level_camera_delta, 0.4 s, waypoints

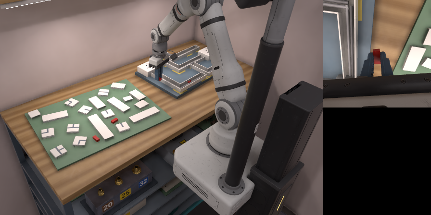R 12 777 1259, 0 100 -1, -54 -1 -84, 13. Base. Camera 1744, 2 61 79, 100 -4 0

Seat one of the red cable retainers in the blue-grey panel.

R639503540500518499488
